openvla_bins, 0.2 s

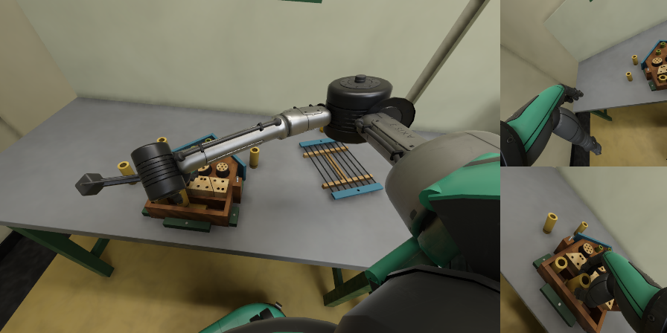R -169 61 479, -4 66 75, -23 -73 64, 23, tips 15 28 124, 23 66 125, 6 66 125, -10 43 56, -22 42 51. L -469 -8 125, -4 67 74, 31 71 -62, 96, tips 15 12 123, 21 -106 124, 4 -106 125, -13 -107 122, -28 -104 102. Base. Head -28 43. Camera 505, 4 -67 -74

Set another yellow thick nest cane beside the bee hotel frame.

129 119 118 128 128 128 22 128 128 128 128 128 128 128 128 128 128 128 128 128 128 128 128 128 128 128 128 128 255 128 128 128 128 128 128 128 128 128 128 128 128 128 128 128 128 128 128 128 128
